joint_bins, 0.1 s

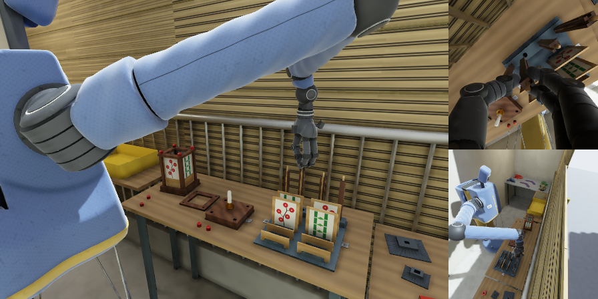R joints 120 41 -126 99 -71 19 -96, 798 -321 231, 0 0 -100, -49 -87 -1, 7, tips 0 -15 176, 15 14 178, -15 14 177. Torso joints 662. Base. Camera -55 -762 595, 66 68 -31, 70 -71 -4

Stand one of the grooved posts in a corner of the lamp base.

135 129 129 135 125 130 122 0 128 128 128 128 128 128 128 128 128 127 128 128 128
